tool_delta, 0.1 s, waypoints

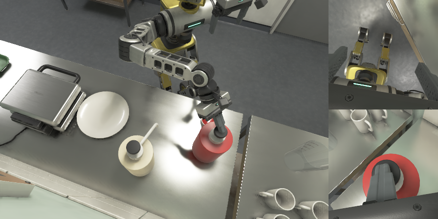R 214 617 230, 42 70 -57, -81 0 -59, 0. L 235 481 583, 0 100 0, -90 0 -44, 110. Camera 1758, 2 90 44, 100 -2 0

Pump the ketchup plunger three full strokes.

R509487468500499500540 L500500500
